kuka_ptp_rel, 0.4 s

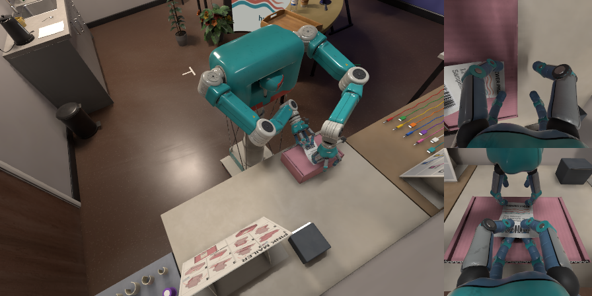R joints 73 1 -98 99 12 -110 -105, 401 45 111, 88 -7 -46, -38 -69 -62, 20, tips 0 -17 123, 15 0 123, 0 16 123, -15 0 123. L joints 74 22 -74 76 66 -79 -69, 521 40 98, 20 -1 -98, 74 66 14, 67, tips 0 40 123, 40 0 123, 0 -40 123, -40 0 123. Torso joints 473. Base. Camera 765 -564 1035, -53 21 -82, 51 85 -11

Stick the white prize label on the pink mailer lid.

R: PTP_REL {A1 -0.27, A2 -1.50, A3 0.11, A4 2.74, A5 0.38, A6 -4.02, A7 0.84}
R: GRIP(30.7)
R: SET_middle({middle_x 0.0, middle_y -1.5, middle_z -0.1})
R: SET_ring({ring_x -3.9, ring_y 0.0, ring_z -1.1})
L: PTP_REL {A1 0.01, A2 -0.10, A3 0.00, A4 -0.27, A5 0.05, A6 0.05, A7 -0.16}
L: GRIP(68.2)
